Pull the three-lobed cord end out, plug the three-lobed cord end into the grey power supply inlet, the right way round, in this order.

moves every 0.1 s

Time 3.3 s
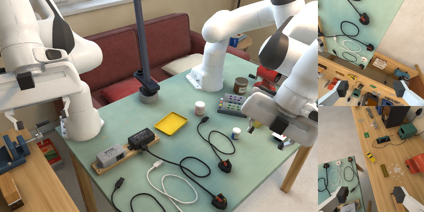C537 R436594357528575440408502460080e377548494 L574631382466593489585525453080e626581503

L500500500500500500462
L495504501501498499500
L486510501503495498500
L475517502506491497500
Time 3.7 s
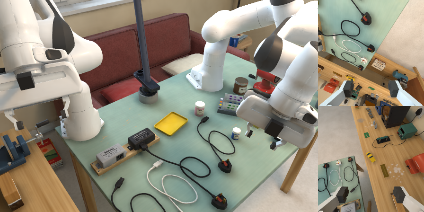C537 R436594357528575440408502460080e377548494 L570634383468594490588525459054e625580502

L468522503508487496500
L461526505509485495500
L457529508509485494500
L454528512508485494500
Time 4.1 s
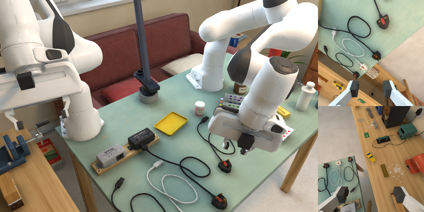C537 R436594357528575440408502460080e377548494 L553646385477597497596522484042e616579495

L454525517507484494500
L454521523506484495500e482495491
L454518527505485496500e484495493
L455517528505485496500e483494494
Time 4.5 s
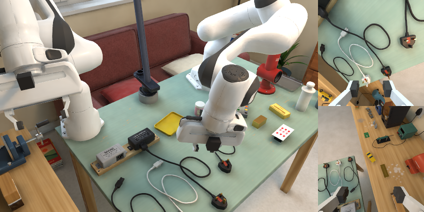C537 R436594357528575440408502460080e377548494 L533655395485599502598515510042e608577491

L454516529505484496500e479493493
L454517529505484496500e478495492
L455516529504485495500e476496492
L455518529504485495500
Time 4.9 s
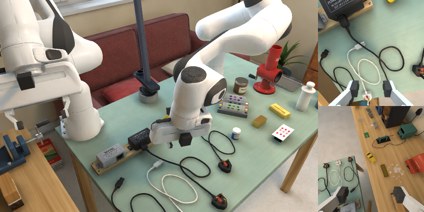C537 R436594357528575440408502460080e377548494 L513663408491599506594507535042e598574487

L456519529503484496500
L459520528503484497500
L463521526502484498500
L468520523501486499500
